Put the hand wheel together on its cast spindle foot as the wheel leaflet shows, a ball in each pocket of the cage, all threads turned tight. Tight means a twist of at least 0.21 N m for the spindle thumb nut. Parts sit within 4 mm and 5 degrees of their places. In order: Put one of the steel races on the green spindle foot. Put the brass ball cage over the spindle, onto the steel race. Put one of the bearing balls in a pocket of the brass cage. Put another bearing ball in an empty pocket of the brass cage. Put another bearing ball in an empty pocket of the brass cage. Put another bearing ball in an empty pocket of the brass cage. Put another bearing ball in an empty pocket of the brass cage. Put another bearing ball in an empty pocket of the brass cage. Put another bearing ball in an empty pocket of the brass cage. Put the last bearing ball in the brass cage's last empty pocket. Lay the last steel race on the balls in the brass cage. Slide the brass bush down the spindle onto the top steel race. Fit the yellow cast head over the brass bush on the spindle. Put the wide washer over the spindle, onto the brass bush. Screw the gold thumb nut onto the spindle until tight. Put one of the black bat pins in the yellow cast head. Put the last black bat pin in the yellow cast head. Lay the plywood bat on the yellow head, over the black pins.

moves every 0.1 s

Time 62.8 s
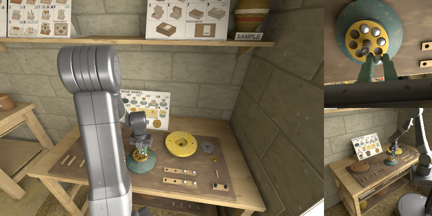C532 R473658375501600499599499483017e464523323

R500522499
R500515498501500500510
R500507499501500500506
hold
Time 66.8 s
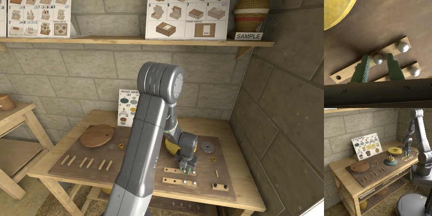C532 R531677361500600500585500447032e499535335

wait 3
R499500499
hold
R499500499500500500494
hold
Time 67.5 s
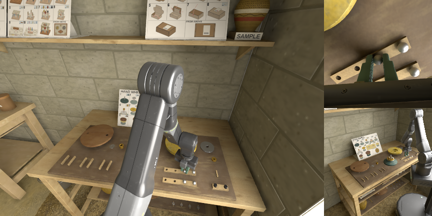C532 R531677361500600500585500447017e499535335

hold
R495491500500501500500
R487482501500502500500
R473478505500505500500
R460479508500507500500
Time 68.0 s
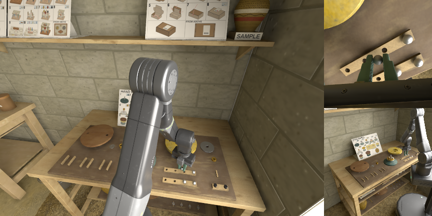C532 R525671362500600500583500444017e493531331

R452479509500508500500
R450480509501509500500
R449480510501509501500
R449479510500509501500
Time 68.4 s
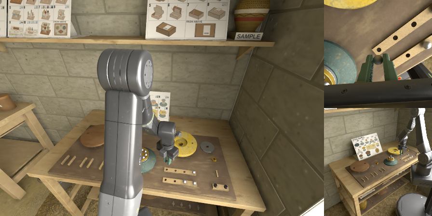C532 R504662366501600500575499433017e479524325

R449479510500509501500
R449479510500509501500
R449479510500509501500
R451480509500509501500
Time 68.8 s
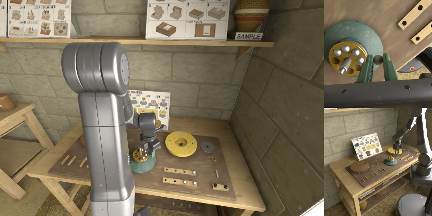C532 R482653371501600500565499424017e468521317

R457485508500507501500
R466493507500506501500
R480510504
R493525501
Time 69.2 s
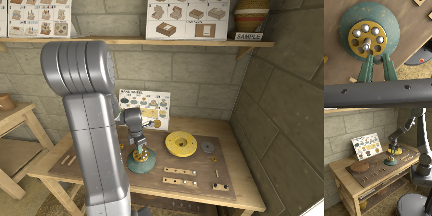C532 R468651374500600500558499418017e463521316

R499530500
R500528500
R500521500
R500514499501500500510
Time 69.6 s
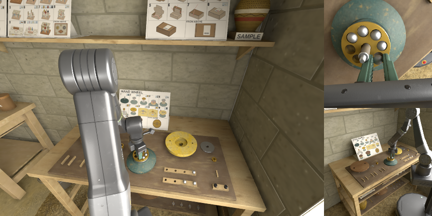C532 R468663374500600499558499418017e461525326

R500507499501500500506
hold
R500501499
R500501499
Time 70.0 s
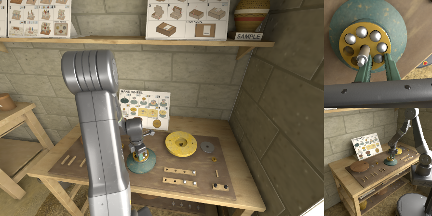C532 R468665374500600500558500418023e460526328

hold
hold
hold
R500488499
R500476499
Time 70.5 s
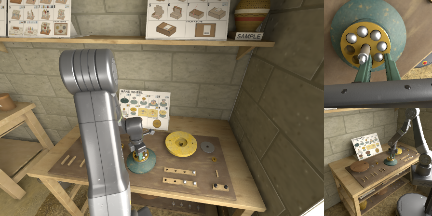C532 R468661374500600500558500418023e461525326

R501466498500502500500
R503463498500504500503
R512472494500505500500
R524486489500505500504
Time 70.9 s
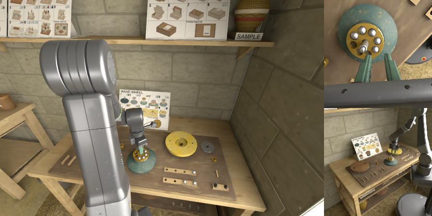C532 R471649372500600500553500415023e464520314

R536500483499506500500
R543508480499507500503
R546513478500508500500
R547515478500508499503
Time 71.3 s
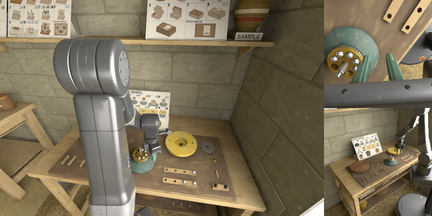C532 R490653364499600500543500410033e471519312

R547516478500508499500
R547516479500508499500
R547516479500508499500
R546516478500508499500
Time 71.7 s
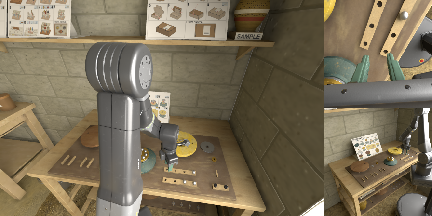C532 R510659355499600500532500405032e481521316

R546516478500508499500
R544515479500507499500
R535512484500506499500
R524509489500504499500
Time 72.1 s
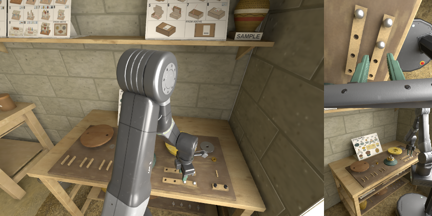C532 R527665347499600500522500403032e493524320

R512504494500502499500
hold
hold
hold
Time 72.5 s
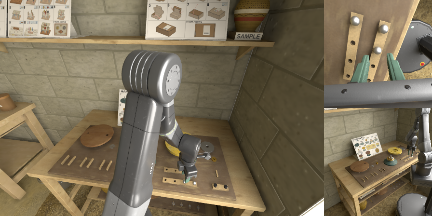C532 R529666346500600500521500402032e495525320

R500508500
R500515500
R499519500
R499519500
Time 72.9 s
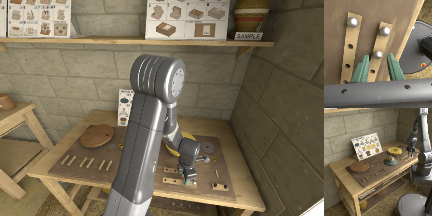C532 R529673346500600500521500402032e498528325

R499515500
R499510499
R499505499
hold
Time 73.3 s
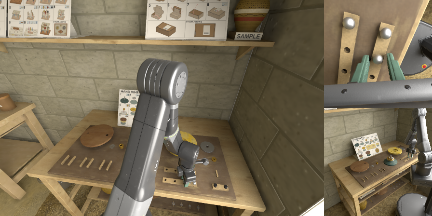C532 R529677346500600500521500402032e500532329

hold
R499500500500500500480
hold
hold
R500499499
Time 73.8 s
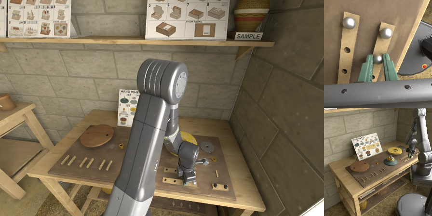C532 R529677346500600500521500402018e500532330

hold
hold
R499499500500500500494
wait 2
R496490501500501500500
R490480505500502500500
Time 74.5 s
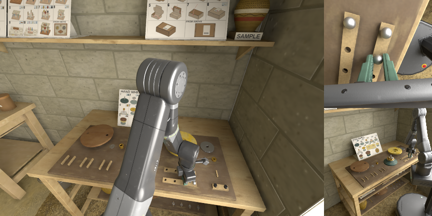C532 R528675346500600500521500402017e499531328

R477476513500504499500
R466477521500506500500
R459479525500507500500
R457480526500508501500
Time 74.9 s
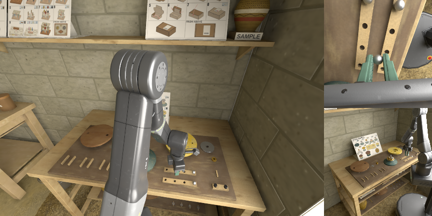C532 R516665355501600500513500401017e486525323

R457479527500508501500
R457479527500507501500
R456480527500507500500
R456480527501508500500
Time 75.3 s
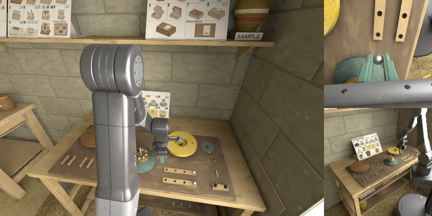C532 R497656367501600499502499400017e475522319

R456480527501508501500
R457480527500508501500
R456483527500508501500
R456488527500507501500
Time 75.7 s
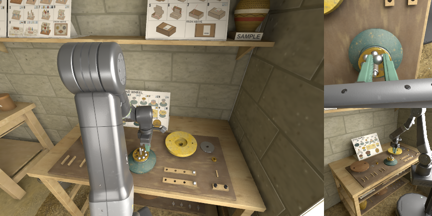C532 R478648378501600500489500401017e467521318

R461496524500507501500
R468505520500506500500
R480519512
R491529505501501501500
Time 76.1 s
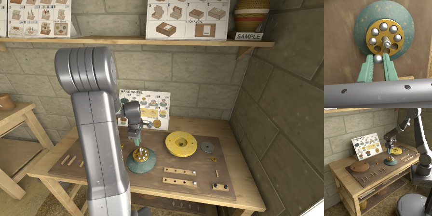C532 R465651387501600499482499402017e461525324

R498530501
R501525499
R501518498
R500512499
